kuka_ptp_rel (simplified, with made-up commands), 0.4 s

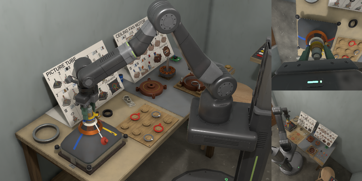R joints -28 45 72 0 63 41, 591 206 210, -1 -1 -100, -22 -97 1, 49. Torso joints 493. Base. Camera 152 1361 1198, 16 -80 -58, -98 -20 0

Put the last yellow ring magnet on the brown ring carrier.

PTP_REL {A1 0.00, A2 0.04, A3 0.18, A4 0.00, A5 -0.15, A6 0.00}
GRIP(63.6)
